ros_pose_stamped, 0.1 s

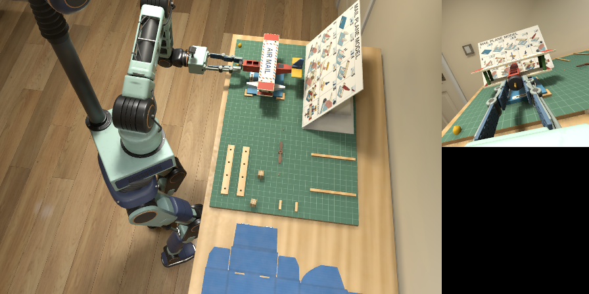R 479 190 953, 82 -57 -1, -57 -82 -1, 35. Base. Camera -35 -756 2176, 21 45 -87, 90 -44 -1
pose: {position: {x: 0.4791, y: 0.1903, z: 0.9529}, orientation: {x: 0.676, y: -0.215, z: 0.674, w: 0.209}}
gripper: {position: 0.0348}
base: {forward: 0.0000, left: 0.0000, turn_left: 0.000}

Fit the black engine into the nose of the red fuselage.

pose: {position: {x: 0.4819, y: 0.1887, z: 0.9529}, orientation: {x: 0.676, y: -0.215, z: 0.674, w: 0.208}}
gripper: {position: 0.0253}
base: {forward: -0.0002, left: -0.0001, turn_left: 0.000}
